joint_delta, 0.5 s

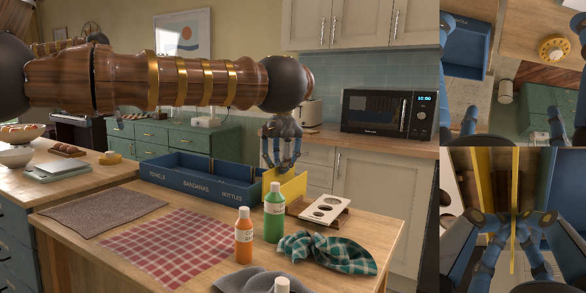R joints 36 88 -89 67 87 -90 -15, 846 -296 131, 0 0 -100, 70 71 0, 5, tips 0 -13 177, 12 2 177, 2 12 177, -11 -2 177. L joints 63 94 -78 114 85 -93 20, 680 350 269, 25 7 -97, -84 50 -18, 195, tips 0 110 179, 110 0 179, 0 -110 179, -110 0 179. Torso joints 317. Base. Camera -69 -758 437, 77 60 -23, 62 -79 0

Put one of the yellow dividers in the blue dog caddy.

R495534516500525471505495t500523484i467493475m496467475r531508476 L500501501499501500500500 T499 B500500500
